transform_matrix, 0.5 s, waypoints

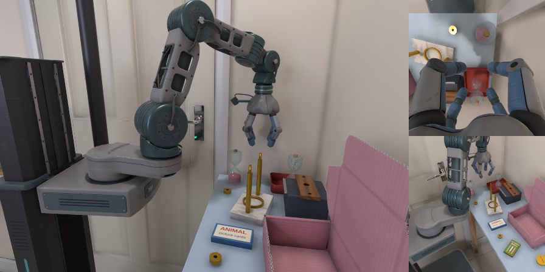R 519 185 180, 1 0 -100, 80 61 1, 66, tips 0 -42 157, 42 0 158, 0 43 157, -43 0 158. Base. Camera 388 -638 406, -8 96 -26, 100 8 0
matrix: -0.605 0.796 0.011 0.519 0.796 0.605 0.004 0.185 -0.004 0.011 -1.000 0.180; gripper: 0.066; thumb: 0.000 -0.042 0.157; index: 0.042 0.000 0.158; middle: 0.000 0.043 0.157; ring: -0.043 0.000 0.158
base: 0.000 0.000 0.000

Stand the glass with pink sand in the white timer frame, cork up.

matrix: -0.733 0.680 0.003 0.439 0.680 0.733 0.004 0.213 0.000 0.005 -1.000 0.170; thumb: 0.000 -0.043 0.157; index: 0.042 0.000 0.157
